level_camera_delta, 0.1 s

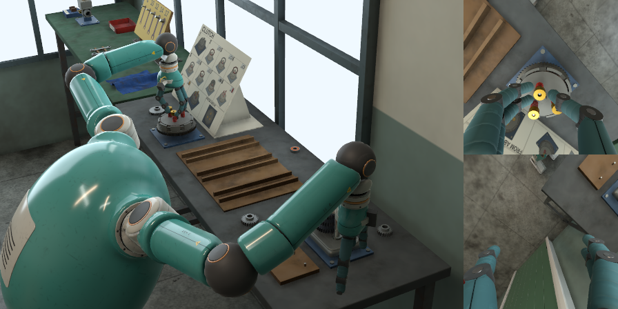R 203 844 1063, 0 100 1, 37 -1 93, 126, tips 0 -75 146, 12 74 147, -12 74 147. L -234 961 2054, 1 100 0, -92 1 40, 22, tips 0 20 145, 12 -19 147, -12 -19 146. Base. Camera 1070, -2 49 87, 100 4 0

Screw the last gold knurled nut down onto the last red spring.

R500500500 L500500500500454500501t500500500i500499500m500500500 B500500500
